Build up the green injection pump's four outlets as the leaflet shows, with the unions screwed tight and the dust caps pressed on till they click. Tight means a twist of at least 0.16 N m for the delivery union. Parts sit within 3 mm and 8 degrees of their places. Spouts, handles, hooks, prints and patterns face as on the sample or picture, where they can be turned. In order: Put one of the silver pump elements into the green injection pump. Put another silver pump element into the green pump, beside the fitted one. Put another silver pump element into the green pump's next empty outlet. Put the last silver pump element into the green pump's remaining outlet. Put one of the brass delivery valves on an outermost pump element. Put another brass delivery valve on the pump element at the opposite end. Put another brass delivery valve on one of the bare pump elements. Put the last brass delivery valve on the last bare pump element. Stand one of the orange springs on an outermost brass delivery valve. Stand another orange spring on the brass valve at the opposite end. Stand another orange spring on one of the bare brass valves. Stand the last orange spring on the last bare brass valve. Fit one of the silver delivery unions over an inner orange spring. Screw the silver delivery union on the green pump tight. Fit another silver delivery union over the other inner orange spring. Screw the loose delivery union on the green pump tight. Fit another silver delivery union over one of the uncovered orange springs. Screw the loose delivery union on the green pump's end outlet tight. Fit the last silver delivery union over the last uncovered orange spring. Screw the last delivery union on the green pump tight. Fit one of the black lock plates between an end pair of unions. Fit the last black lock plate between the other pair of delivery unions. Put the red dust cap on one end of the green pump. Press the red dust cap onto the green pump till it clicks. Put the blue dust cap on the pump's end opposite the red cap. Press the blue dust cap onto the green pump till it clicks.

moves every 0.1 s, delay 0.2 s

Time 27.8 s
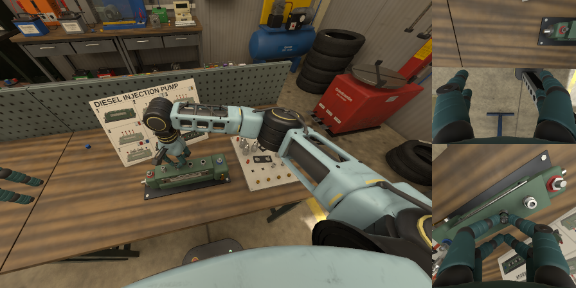C551 R465615321500600500405500530009t519488630i519513630m481506628r481494628e541564313 L390570272500600500597500522112t519566631i519434631m481434631r481566631e376549205 E487552

hold
hold
Rt500504499i500493498m500497499r500503499
R501498499t500501500i500501500m500501500r500500501
Rt500498500i500502500m500502500r500498500
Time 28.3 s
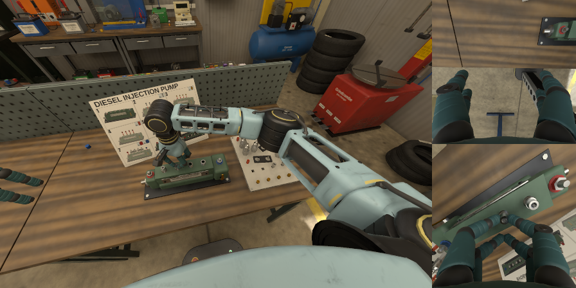C551 R465615321500600500405500530009t519488630i519513630m481506628r481494628e541564313 L390570272500600500597500522112t519566631i519434631m481434631r481566631e376549205 E487552

Rt500496500i500504500m500504500r500496500
Rt500493500i500506500m500508501r500492501
R501498500t500494500i500505500m500510502r500490502
R502492500m500509502r500491502
R504485500
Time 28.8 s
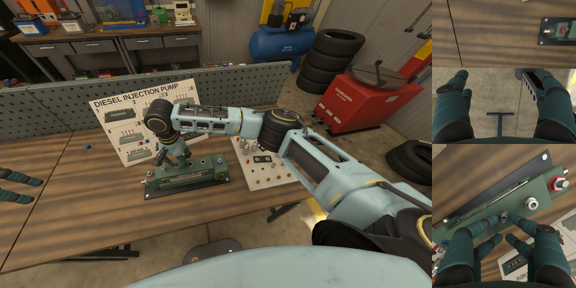C551 R465615321500600500405500530022t519481630i519519631m481513629r481487629e541564313 L390570272500600500597500522112t519566631i519434631m481434631r481566631e376549205 E487552

R510481500500497500500t500500501m500504501r500496501
R518481501500495500500t500500501
R531485503500490500500
R544489506500487500500r500499500
R555494508500483500500
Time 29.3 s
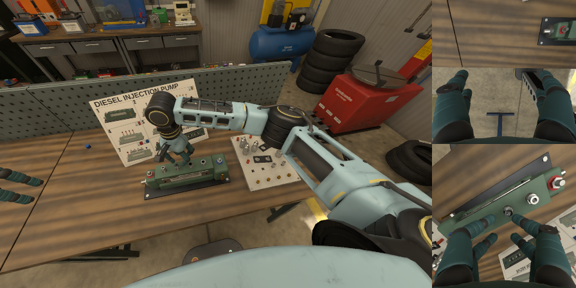C551 R470609322500600500403500525024t519480631i519520631m481520631r481480631e546562314 L390570272500600500597500522112t519566631i519434631m481434631r481566631e376549206 E487552

R562497509500481500500
R566499508499480500500e561497497
R567500508499480499500
R567500508499480499500
R567500508500480499500
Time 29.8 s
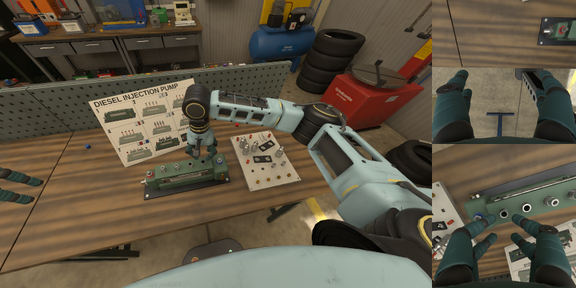C551 R494607326499600500400499499025t519480631i519520631m481520631r481480631e570561314 L390570272500600500597500522112t519566631i519434631m481434631r481566631e376549205 E487552

R567500507500480499500
R567500507500479499500
R567500507500479499500
R567500507499479499500
R567500507499480499500
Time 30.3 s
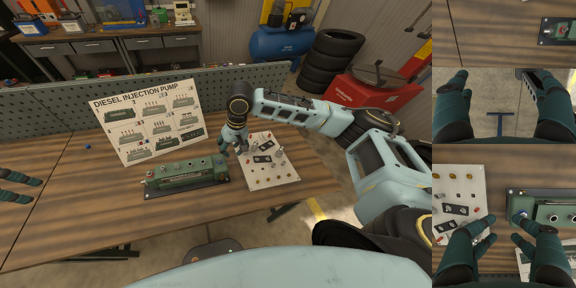C551 R521607330499600501405500470025t519480631i519520631m481520631r481480631e594559306 L390570272500600500597500522112t519566631i519434631m481434631r481566631e376549205 E487552

R566500507500480499500
R564501507500481500500
R560504505500482499500
R552510505500484499500
R544518504500487499500
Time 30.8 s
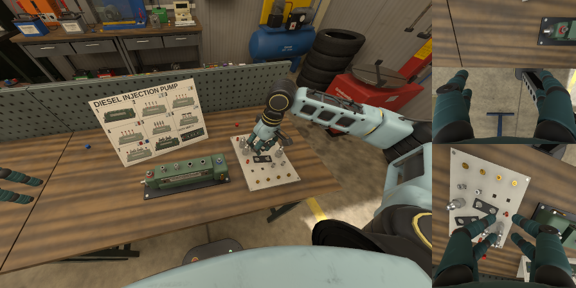C551 R547607333499600500417499445025t519480631i519520631m481520631r481480631e611556290 L390570272500600500597500522112t519566631i519434631m481434631r481566631e376549206 E487552

R533528503500490499500
R524535502500493500500
R516539500500495500500
R510538499
R505532499
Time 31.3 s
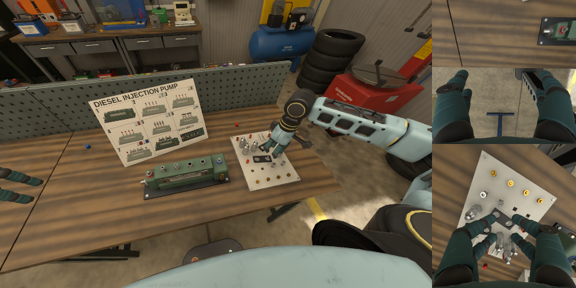C551 R561619335500600499426499433025t519480631i519520631m481520631r481480631e617556283 L390570272500600500597500522112t519566631i519434631m481434631r481566631e376549206 E487552

R502525499e499501502
R501515499e499499502
R500507499e499499502
hold
hold
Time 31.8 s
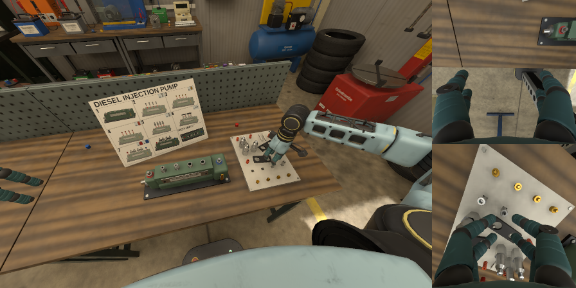C551 R562629334500600500426499432025t519480631i519520631m481520631r481480631e616557283 L390570272500600500597500522112t519566631i519434631m481434631r481566631e376549206 E487552

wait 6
R500500499
hold
hold
R500507499
R500514499
R500517499
R500516499t500506500i500496500m500496500r500505500
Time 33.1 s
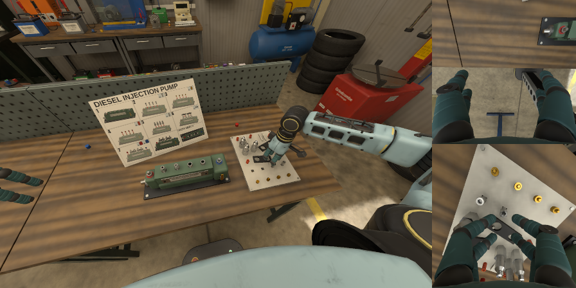C551 R562631334500600499426499432025t519480631i519520631m481520631r481480631e616558283 L390570272500600500597500522112t519566631i519434631m481434631r481566631e376549206 E487552

R500512499
R500508499t500506500i500496500m500496500
Rt500505500i500496500m500496500r500505500
Ri500496500m500496500r500505500
Ri500496500m500496500
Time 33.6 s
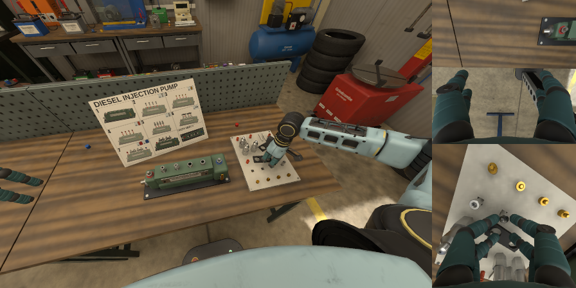C551 R562636334500600499426499432014t519486631i519516631m481516631r481485631e615559284 L390570272500600500597500522112t519566631i519434631m481434631r481566631e376549206 E487552

Rt500503499i500497499m500498499r500502499
Rt500507497i500492497m500493497r500507497
Rt500510495i500487494m500489495r500511494
Ri500486494m500489495r500511495
R500498499t500510496i500485494
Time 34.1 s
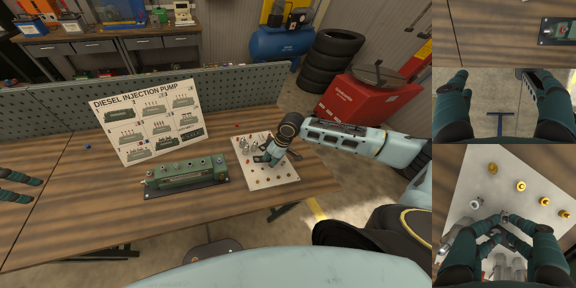C551 R562636334500600500426500432009t519489631i519514631m481508629r481493629e615559284 L390570272500600500597500522112t519566631i519434631m481434631r481566631e376549206 E487552

R500490499
R500479499
R496467498
R490459497500501500500
R480455497500503500500
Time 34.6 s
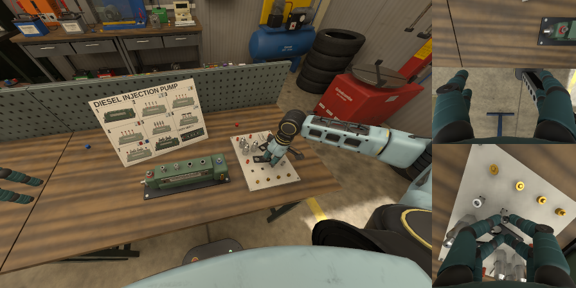C551 R561630334500600500426500432009t519489631i519514631m481507628r481494628e616558283 L390570272500600500597500522112t519566631i519434631m481434631r481566631e376549206 E487552

R470456496500506500500
R459461495500507500500
R450466494500509500500
R444472493500509500500
R440477492500510500500
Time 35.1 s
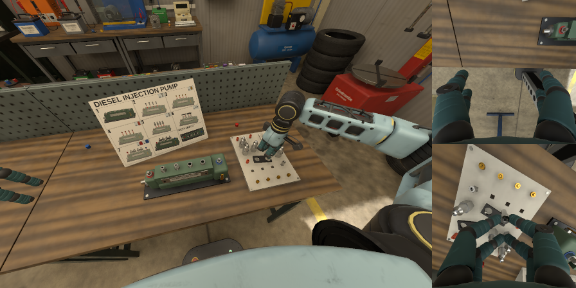C551 R548613333500600500421500438009t519489631i519514631m481507628r481494628e612557290 L390570272500600500597500522112t519566631i519434631m481434631r481566631e376549206 E487552

R438481492500511500500e458502539
R436484492500511500500
R436485492500511500500
R435486491500511501500
R436486491500511501500
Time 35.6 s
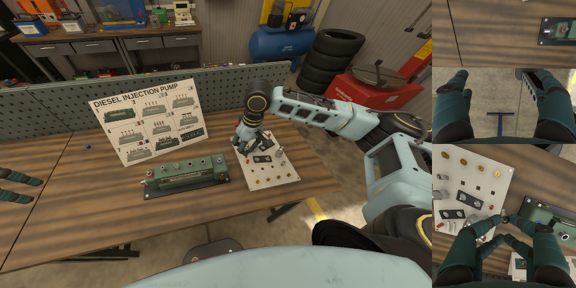C551 R523605330501600500413501451009t519489631i519514631m481507628r481494628e594558305 L390570272500600500597500522112t519566631i519434631m481434631r481566631e376549206 E487552

R436487491500511501500
R438488491500511501500
R440489492500510501500
R444491492500510501500
R447493493501509501500e450494505
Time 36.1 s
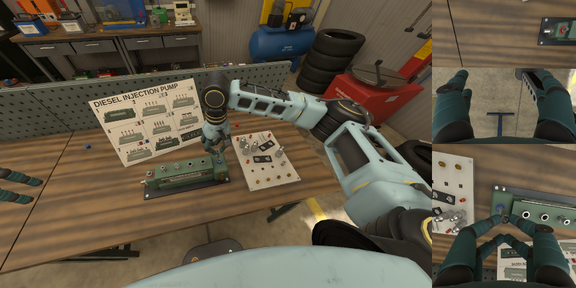C551 R496600327501600500406501466009t519489631i519514631m481507628r481494628e570558315 L390570272500600500597500522112t519566631i519434631m481434631r481566631e376549205 E487552

R454497493501508501500e455495502
R461500494501507501500e462494500
R472505496500505501500e472498499
R483509498500503501500e484504498
R492513499e493508498
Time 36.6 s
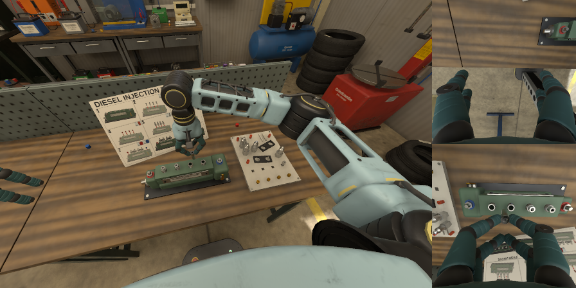C551 R477599324501600500403501477009t519489631i519514631m481507628r481494628e552556316 L390570272500600500597500522112t519566631i519434631m481434631r481566631e376549205 E487552

R498515499e496507499
R501511499
hold
R501502499t500508497i500484493
hold
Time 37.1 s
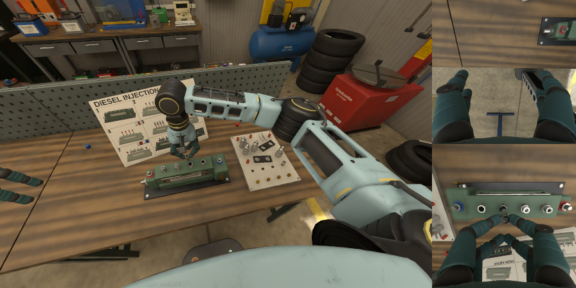C551 R475604324500600500403500478009t519489631i519514631m481507628r481494628e550558316 L390570272500600500597500522112t519566631i519434631m481434631r481566631e376549205 E487552

hold
hold
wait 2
R502499499
hold
R503499500
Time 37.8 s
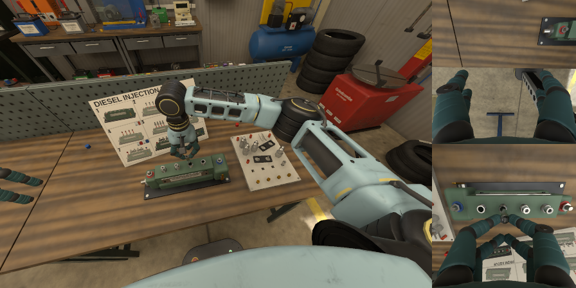C551 R475604324500600500403500478009t519489631i519514630m481507628r481494628e550558316 L390570272500600500597500522112t519566631i519434631m481434631r481566631e376549205 E487552

hold
hold
R501499499
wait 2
R501505499
R502510499
R502512499
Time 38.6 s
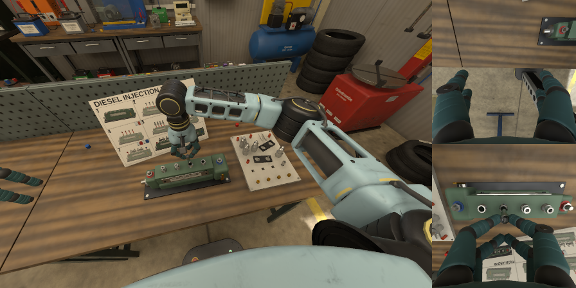C551 R475604324500600500403500478009t519489631i519514630m481507628r481494628e551558316 L390570272500600500597500522112t519566631i519434631m481434631r481566631e376549205 E487552

R502510499
R502508499
R501508499
R501511499
R501514499
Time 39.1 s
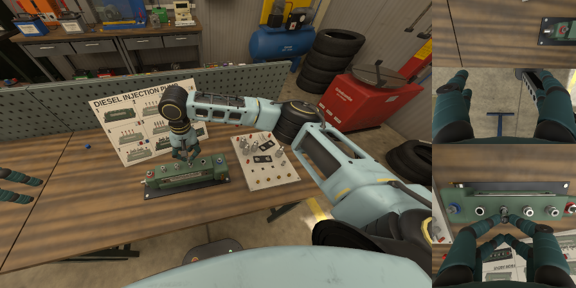C551 R475609324500600500403500478009t519489631i519514630m481507628r481494628e551560315 L390570272500600500597500522112t519566631i519434631m481434631r481566631e376549205 E487552

R502516499
R502515499
R502510499
hold
hold
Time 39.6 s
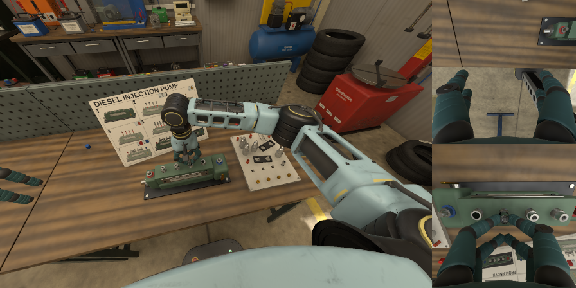C551 R475614324500600500403500478009t519489631i519514630m481507628r481494628e551563315 L390570272500600500597500522112t519566631i519434631m481434631r481566631e376549205 E487552

R501500499
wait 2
R501499499t500505499i500492498m500497499r500503499
R501498499t500501500i500501500m500501500r500501500
Rt500498500i500502500m500502500r500498500
Rt500496499i500504500m500504500r500496500
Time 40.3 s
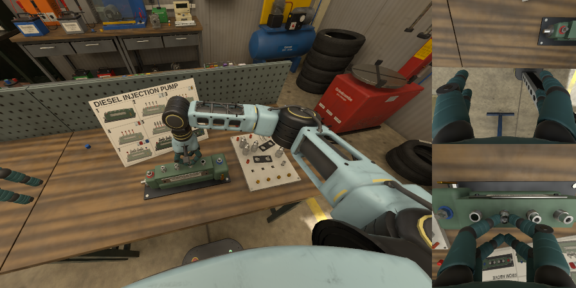C551 R475615324500600500403500478010t519488631i519514631m481507628r481494628e551563315 L390570272500600500597500522112t519566631i519434631m481434631r481566631e376549205 E487552

Rt500492499i500507500m500507501r500491501
R501498499t500492500m500509502r500490502
R502491499500501500500t500495500i500503500m500508502r500491502
R503483500m500506502r500493502
R509478501500504500500m500504501
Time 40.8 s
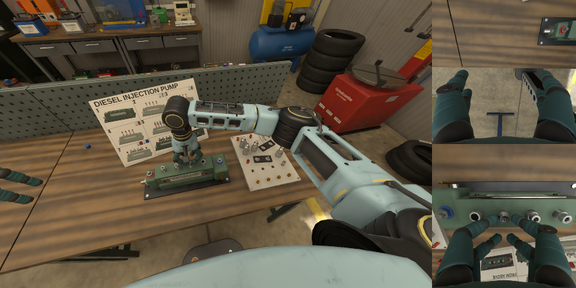C551 R475615324500600500403500478025t519480631i519521631m481515629r481486629e551563315 L390570272500600500597500522112t519566631i519434631m481434631r481566631e376549206 E487552

R516477501501509500500m500503501r500497501
R529482503500516500500
R542488504500523500500
R555495506500530500500
R563501506500535500500e556501493
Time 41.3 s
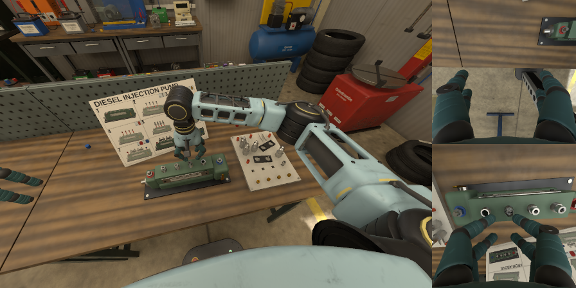C551 R481607325500600500401500490026t519479631i519521631m481520631r481480631e559561316 L390570272500600500597500522112t519566631i519434631m481434631r481566631e376549206 E487552

R568504506500538500500
R570507505499540499500
R570507504499540499500
R569507504499540499500
R569507503500540499500
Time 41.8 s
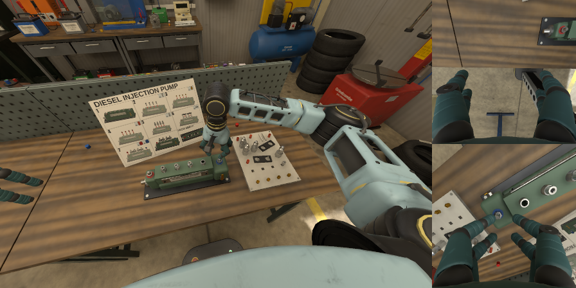C551 R506608328499600500408499540026t519479631i519521631m481520631r481480631e584562310 L390570272500600500597500522112t519566631i519434631m481434631r481566631e376549205 E487552

R569507503500540499500
R568507502500539499500
R567507501499539500500
R566506501499539500500
R565506501500539499500
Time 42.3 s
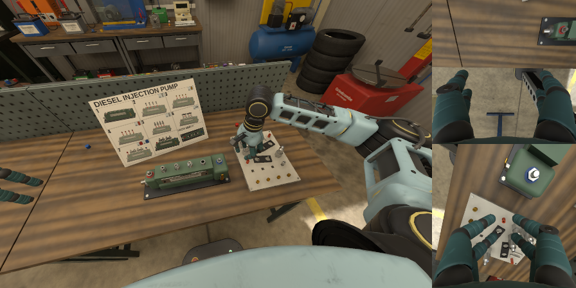C551 R534611330500600500444499583026t519479631i519521631m481520631r481480631e606560296 L390570272500600500597500522112t519566631i519434631m481434631r481566631e376549205 E487552

R564506501500539499500
R563507501500539499500
R562508501500539499500
R559510501500537499500
R551514500500533499500
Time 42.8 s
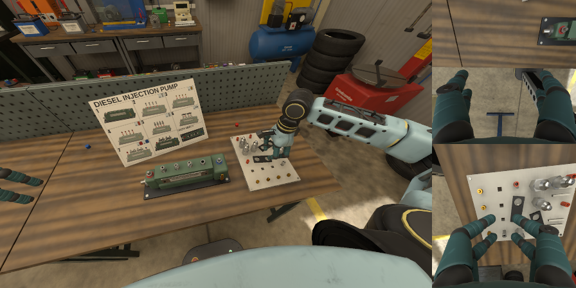C551 R561614331500600500498500600026t519479631i519521631m481520631r481480631e619554278 L390570272500600500597500522112t519566631i519434631m481434631r481566631e376549206 E487552

R542520500500527500500
R530526500500519500500
R520530500500513499500
R511528499
R505522499
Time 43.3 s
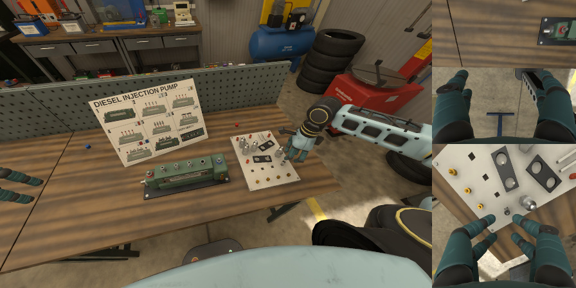C551 R579622332500600499538501592026t519479631i519521631m481520631r481480631e622551271 L390570272500600500597500522112t519566631i519434631m481434631r481566631e376549206 E487552

R502514499501501500500
hold
hold
hold
hold
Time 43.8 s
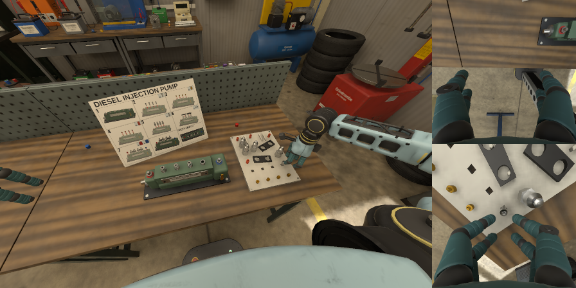C551 R581629332500600500542500591026t519479631i519521631m481520631r481480631e622552271 L390570272500600500597500522112t519566631i519434631m481434631r481566631e376549206 E487552

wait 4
R499499498
hold
hold
R500500499
hold
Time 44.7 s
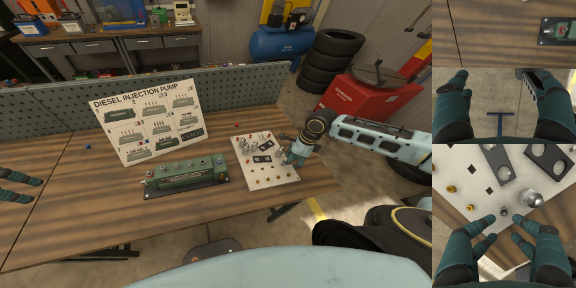C551 R581629332500600500542500591026t519479631i519521631m481520631r481480631e622552271 L390570272500600500597500522112t519566631i519434631m481434631r481566631e376549206 E487552

hold
R500507500
R499514500
R499518500
R500516500t500505500i500495500m500495500r500505500
R500512499t500510500i500490500
R500507499t500504500i500496500m500495500r500505500
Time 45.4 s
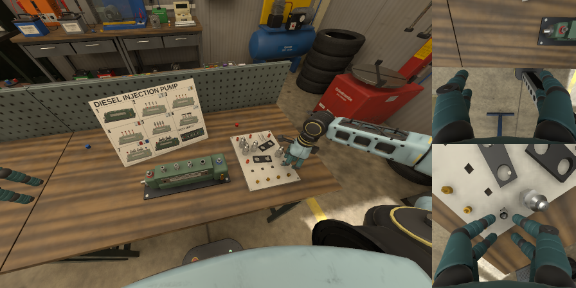C551 R581633332500600500542500591026t519479631i519521631m481520631r481480631e622554272 L390570272500600500597500522112t519566631i519434631m481434631r481566631e376549206 E487552

Rt500505500i500495500m500495500r500505500
R500501499t500501500i500499500m500499500r500501500
Rt500505499i500493498m500494498r500506498
Rt500507497i500488495m500490495r500510495
Rt500509496i500485494m500487494r500513494
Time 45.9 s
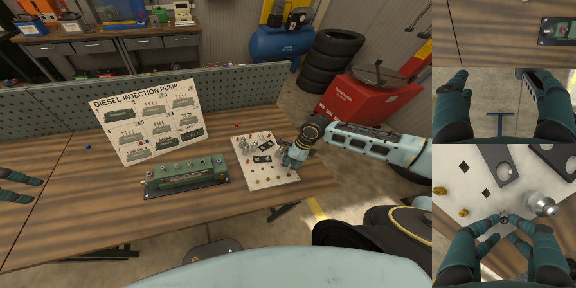C551 R581636332500600500542500591012t519486631i519515631m481514631r481486631e621554273 L390570272500600500597500522112t519566631i519434631m481434631r481566631e376549206 E487552

hold
Rt500509497i500485494
R500498499m500494498r500506498
R500489499
R499478499
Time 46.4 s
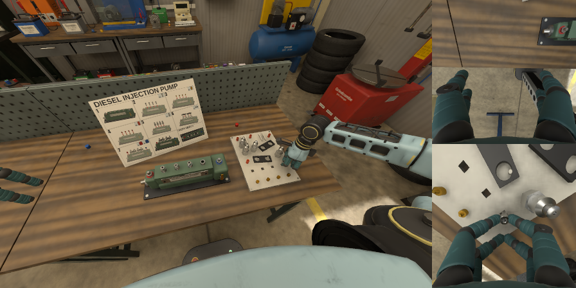C551 R581636332500600500542500591009t519488630i519513631m481506628r481494628e621554273 L390570272500600500597500522112t519566631i519434631m481434631r481566631e376549206 E487552

R496466499500498500500
R490458498500495500500
R479455498500490500500
R469456497500485500500
R458461497499480500500
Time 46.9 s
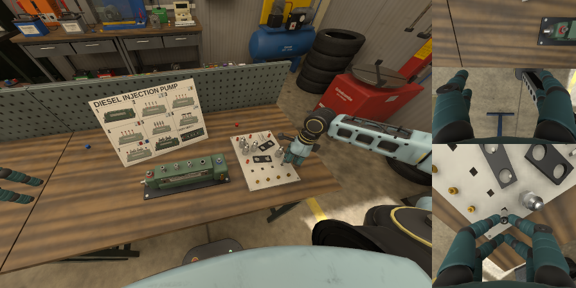C551 R579625332500600500539500592009t519488631i519513631m481506628r481494628e622552271 L390570272500600500597500522112t519566631i519434631m481434631r481566631e375549206 E487552

R450467497499476500500e488507529
R444473497499473500500
R440477496500472500500
R438481496500471500500
R436484495500470500500
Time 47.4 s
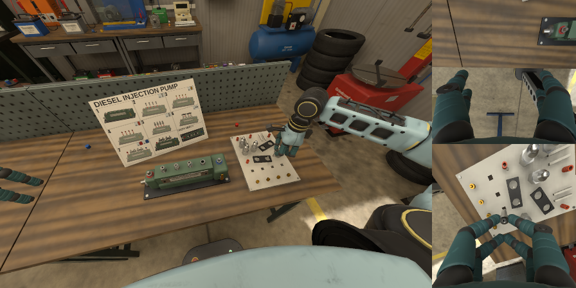C551 R560610331500600500509500600009t519488631i519513631m481506628r481494628e617555283 L390570272500600500597500522112t519566631i519434631m481434631r481566631e376549206 E487552

R435486496500470500500
R434487495500470501500
R434486495500470501500e452504541
R434487495500470501500
R435487495500470501500
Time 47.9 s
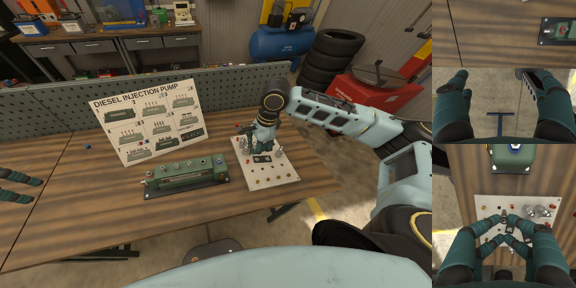C551 R533604329501600500467500594009t519488631i519513631m481506628r481494628e600559301 L390570272500600500597500522112t519566631i519434631m481434631r481566631e376549205 E487552

R437489495500471501500
R440491495500473501500
R443493495501475501500
R449496495501477501500
R456499495501480501500
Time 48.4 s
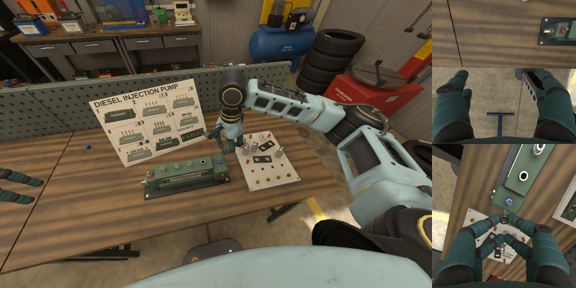C551 R506600328501600499431501573009t519488631i519513631m481506628r481494628e577559313 L390570272500600500597500522112t519566631i519434631m481434631r481566631e376549205 E487552

R468504496500485501500
R480509497500490501500
R490513498
R497515499
R500512500
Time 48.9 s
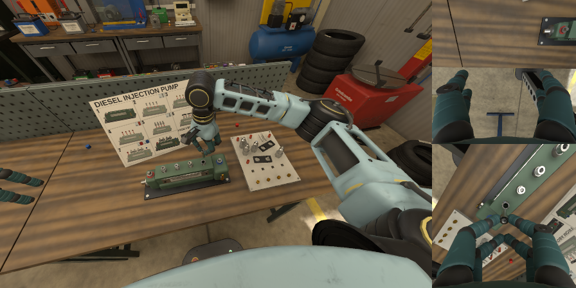C551 R491601326501600500416501554009t519488631i519513631m481506628r481494628e565560315 L390570272500600500597500522112t519566631i519434631m481434631r481566631e376549205 E487552

hold
hold
R502500499
hold
hold
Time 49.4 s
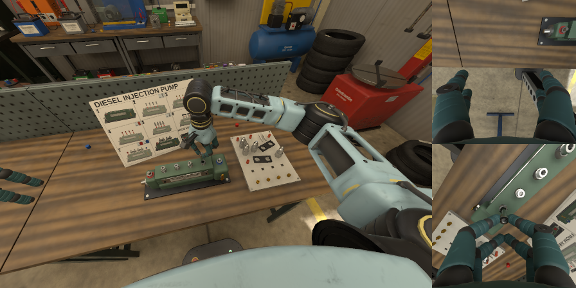C551 R490605326500600500415500553009t519488631i519513631m481506628r481494628e565561315 L390570272500600500597500522112t519566631i519434631m481434631r481566631e376549205 E487552

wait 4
R502499499
hold
hold
R502505499e501500500
R502510499e502500500
R502512499e501501500
R502510499e502504499
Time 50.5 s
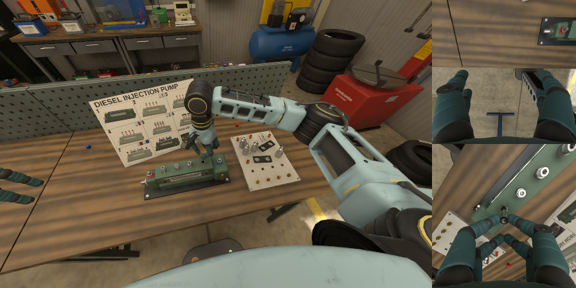C551 R491606326500600500415500553009t519488631i519513631m481506628r481494628e566561315 L390570272500600500597500522112t519566631i519434631m481434631r481566631e376549205 E487552

R502509499e500505499
R501509499e500504499
R501511499
R501513499
R501515499
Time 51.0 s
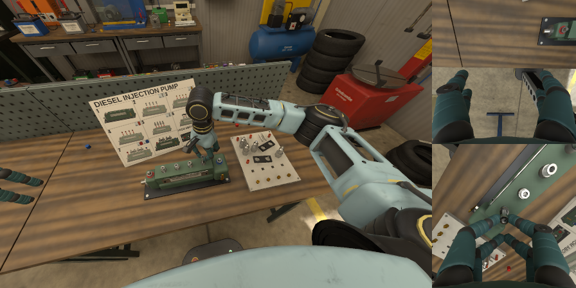C551 R491610326500600500415500553009t519488631i519513631m481506628r481494628e566563315 L390570272500600500597500522112t519566631i519434631m481434631r481566631e376549205 E487552

R502515499
R501511499
hold
hold
hold
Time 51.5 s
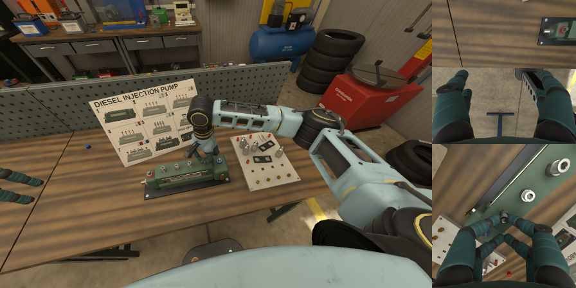C551 R491616326500600500415500553009t519488631i519513631m481506628r481494628e566565314 L390570272500600500597500522112t519566631i519434631m481434631r481566631e376549205 E487552

R502499499t500507497i500489496m500495498r500505498
Rt500502499i500496499m500498499r500502499
Rt500499500i500501500m500501500r500499500
R501499499t500497500i500503500m500503500r500497500
Rt500495500i500505500m500505500r500495500
R501498499t500498500i500502500m500503501r500496501
R501491499t500495500i500504500m500508502r500492502
R503483499t500497500m500508502r500492502
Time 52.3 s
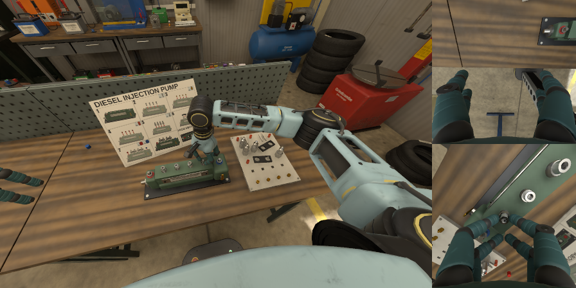C551 R491616326500600500415500553018t519483631i519517631m481510628r481490628e566565314 L390570272500600500597500522112t519566631i519434631m481434631r481566631e376549205 E487552

R507479498500499500500m500507502r500493502
R513479497m500505501r500495501
R524485496500497500500
R534491494500496500500
R546499492500494500500
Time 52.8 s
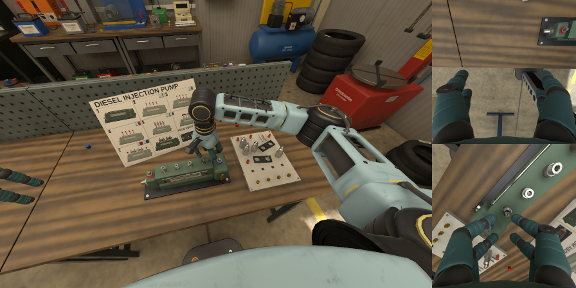C551 R494608326500600500415500552023t519481631i519520631m481519631r481481631e570562314 L390570272500600500597500522112t519566631i519434631m481434631r481566631e376549205 E487552

R554506490500493500500m500501500
R560510489500492500500
R562512488500492499500
R563513488500491499500
R563514488499491499500
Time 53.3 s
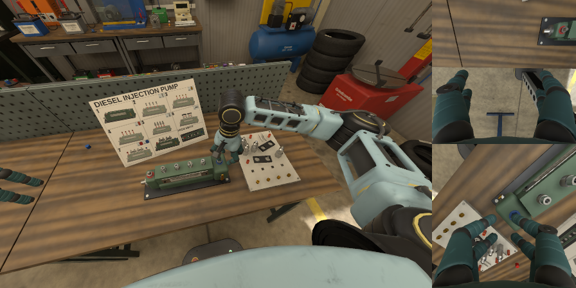C551 R515610322499600501410499544023t519480631i519520631m481520631r481481631e590563307 L390570272500600500597500522112t519566631i519434631m481434631r481566631e376549205 E487552

R561517488499492499500
R557519489499493499500
R548524491500494499500
R539528492500495499500
R527532494500496499500
